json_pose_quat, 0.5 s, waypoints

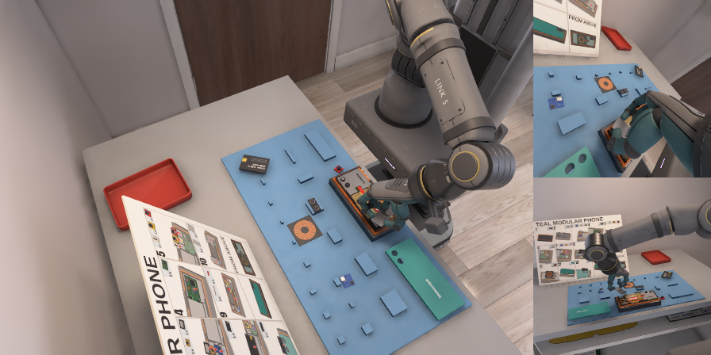R 377 289 882, 10 14 -98, 39 -91 -9, 10, tips 15 23 91, 15 54 92, 6 37 55. Base. Camera 684 509 1490, -23 -54 -81, -89 45 -4
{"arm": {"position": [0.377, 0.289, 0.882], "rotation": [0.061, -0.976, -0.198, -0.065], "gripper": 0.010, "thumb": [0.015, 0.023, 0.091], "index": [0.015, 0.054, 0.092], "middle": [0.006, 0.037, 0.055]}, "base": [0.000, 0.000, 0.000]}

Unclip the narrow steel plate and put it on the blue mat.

{"arm": {"position": [0.452, 0.299, 0.884], "rotation": [0.047, -0.933, -0.351, -0.058], "gripper": 0.000, "thumb": [0.015, 0.027, 0.089], "index": [0.015, 0.051, 0.091]}}
